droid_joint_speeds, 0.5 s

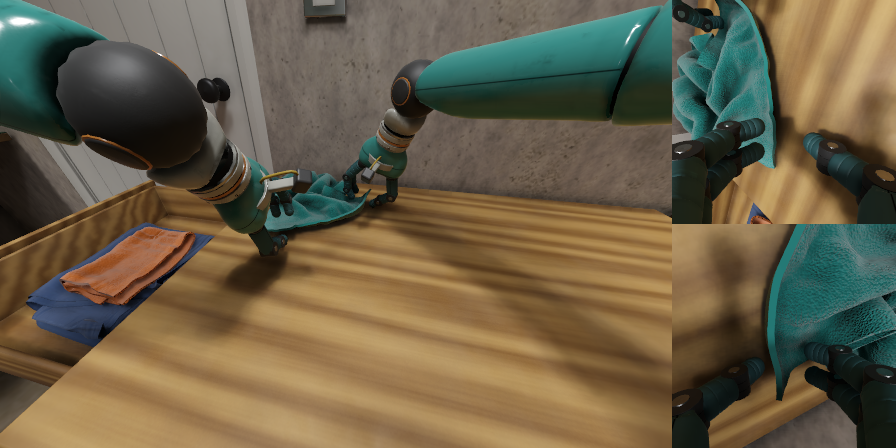R joints 76 17 -60 43 67 -58 -31, 654 -9 826, 34 26 -91, 29 89 36, 33, tips 0 -25 145, 12 25 147, -12 25 147. L joints 77 55 -90 119 31 -65 107, 487 128 854, 61 -9 -79, -79 -15 -59, 32, tips 0 25 146, 12 -24 146, -12 -24 146. Torso joints 486. Base. Head 6 34. Camera 196 9 1061, 82 8 -56, 10 -99 0

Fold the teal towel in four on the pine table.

[-0.01, 0.02, -0.01, 0.07, -0.02, -0.01, 0.05, 0.86, 0.000, 0.017, -0.001, 0.000, -0.017, -0.001, 0.000, -0.017, 0.000, 0.00, 0.00, 0.00, 0.00, 0.00, 0.00, 0.00, 0.75, 0.000, 0.000, 0.000, 0.000, 0.000, 0.000, 0.000, 0.000, 0.000, 0.000, 0.000, 0.000, 0.000, 0.00, 0.00]
